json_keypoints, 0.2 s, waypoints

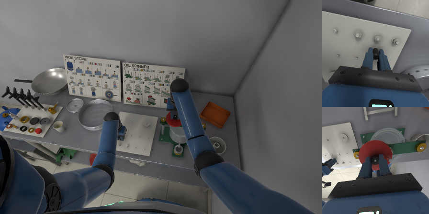R 560 15 242, 0 0 -100, 5 -100 0, 24. L 475 334 34, -1 0 -100, 1 100 0, 18. Base. Camera 102 13 951, 58 10 -81, 17 -98 0
{"right": {"points": [560.0, 15.1, 362.0, 558.7, 36.7, 242.0, 561.1, -7.2, 242.1]}, "left": {"points": [475.6, 334.4, 153.6, 475.0, 353.4, 33.6, 474.8, 315.5, 33.6]}, "base": [0.0, 0.0, 0.000]}

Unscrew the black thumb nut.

{"right": {"points": [560.4, 15.3, 362.5, 558.6, 44.4, 242.4, 561.8, -14.5, 242.6]}, "left": {"points": [475.6, 334.5, 153.6, 474.9, 344.5, 33.6, 474.8, 324.3, 33.6]}, "base": [0.0, 0.1, 0.000]}
